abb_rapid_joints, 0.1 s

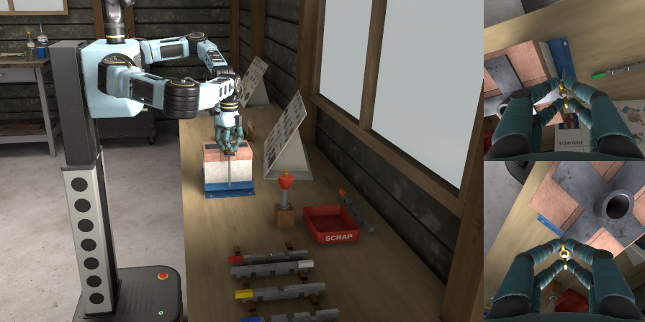R joints 82 51 -89 115 84 -87 24, 421 -167 176, -1 0 -100, 76 65 0, 3, tips 18 -11 132, 19 8 131, -19 11 131, -19 -8 131. L joints 98 17 -106 99 95 -76 -25, 419 8 176, 0 1 -100, 26 97 1, 4, tips 18 6 132, 19 -14 132, -19 -7 131, -19 13 131. Torso joints 751. Base. Camera 274 -1536 677, 13 92 -37, 99 -14 0
T_ROB_R: MoveAbsJ [82.1,50.6,-89.0,115.4,83.5,-87.5,24.2], vmax, fine, tool0;
T_ROB_R: g_MoveTo 3.0;
T_ROB_R: Set_thumb [18.5,-11.3,131.5];
T_ROB_R: Set_index [18.6,7.9,131.1];
T_ROB_R: Set_middle [-18.6,10.8,131.4];
T_ROB_R: Set_ring [-18.6,-7.9,131.0];
T_ROB_L: MoveAbsJ [98.1,17.4,-105.8,99.5,95.4,-76.3,-24.8], vmax, fine, tool0;
T_ROB_L: g_MoveTo 3.7;
T_ROB_L: Set_thumb [18.3,5.9,131.7];
T_ROB_L: Set_index [18.6,-14.1,131.6];
T_ROB_L: Set_middle [-18.6,-6.7,131.2];
T_ROB_L: Set_ring [-18.6,13.3,131.5];
Set_torso [751.5];
Set_base [0.0,0.0,0.0];

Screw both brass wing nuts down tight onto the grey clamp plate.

T_ROB_R: MoveAbsJ [81.7,50.9,-88.5,115.8,82.8,-87.6,64.4], vmax, fine, tool0;
T_ROB_R: g_MoveTo 0.0;
T_ROB_R: Set_thumb [18.5,4.7,124.5];
T_ROB_R: Set_index [18.6,-11.1,121.2];
T_ROB_R: Set_middle [-18.6,-12.2,120.4];
T_ROB_R: Set_ring [-18.6,8.1,122.0];
T_ROB_L: MoveAbsJ [97.6,17.7,-105.3,99.8,94.5,-76.6,-64.4], vmax, fine, tool0;
T_ROB_L: g_MoveTo 0.0;
T_ROB_L: Set_thumb [18.3,0.9,128.7];
T_ROB_L: Set_index [18.6,-4.1,127.6];
T_ROB_L: Set_middle [-18.6,-0.7,127.2];
T_ROB_L: Set_ring [-18.6,3.3,127.5];
Set_torso [750.7];
Set_base [0.1,0.2,0.0];
